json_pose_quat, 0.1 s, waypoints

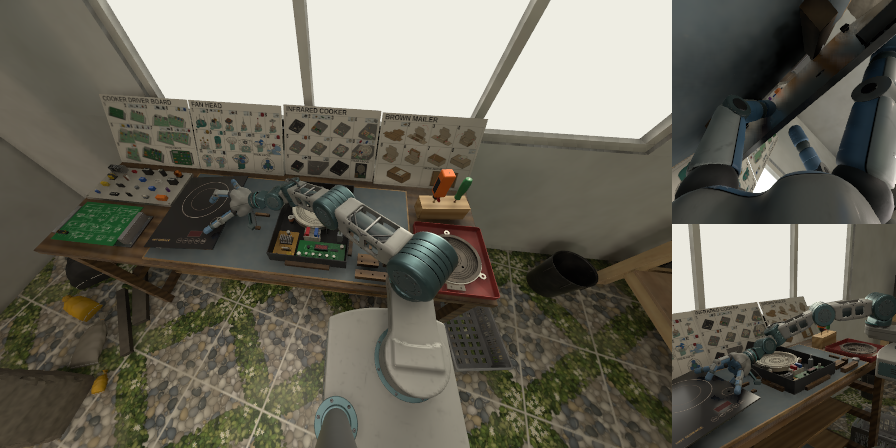R 547 654 89, 6 96 -28, 3 28 96, 31, tips 0 -28 159, 124 0 138, 0 23 157, -124 0 138. Base. Head 3 55. Camera 13 168 761, 57 3 -82, 5 -100 0
{"arm": {"position": [0.547, 0.654, 0.089], "rotation": [0.017, 0.029, 0.800, 0.600], "gripper": 0.031, "thumb": [0.000, -0.028, 0.159], "index": [0.124, 0.000, 0.138], "middle": [0.000, 0.023, 0.157], "ring": [-0.124, 0.000, 0.138]}, "base": [0.000, 0.000, 0.000], "head": [0.054, 0.961]}

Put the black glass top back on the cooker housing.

{"arm": {"position": [0.547, 0.659, 0.129], "rotation": [0.018, 0.029, 0.751, 0.660], "gripper": 0.019, "thumb": [0.000, -0.015, 0.154], "index": [0.123, 0.000, 0.139], "ring": [-0.123, 0.000, 0.138]}, "base": [0.000, 0.000, -0.001], "head": [0.047, 0.943]}
